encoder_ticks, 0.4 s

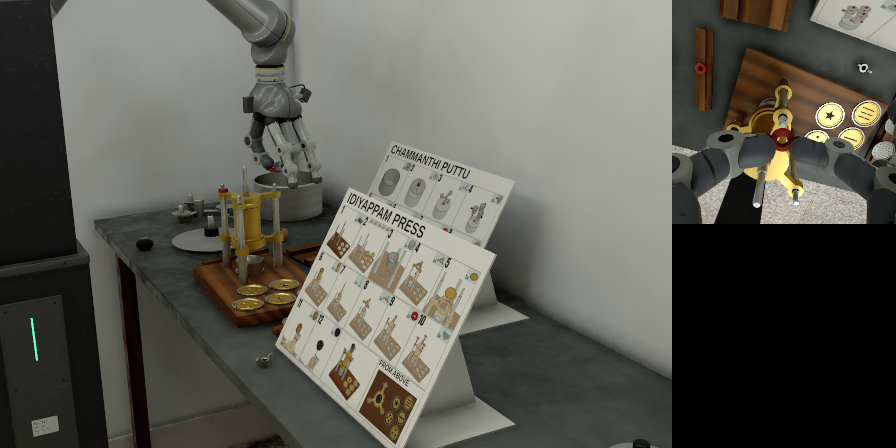R joints 70 39 -48 106 20 61 12, -98 -504 1018, 0 1 -100, -96 -27 0, 11, tips 0 -19 158, 30 95 177, 0 15 160, -30 95 176. Torso joints 843. Base. Camera -1775 181 1437, 86 -42 -29, -45 -89 -3
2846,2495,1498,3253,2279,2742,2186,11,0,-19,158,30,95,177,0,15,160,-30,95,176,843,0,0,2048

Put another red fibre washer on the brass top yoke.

2850,2504,1504,3256,2294,2731,2187,0,0,-15,156,30,95,177,0,9,158,-30,95,176,843,0,0,2048
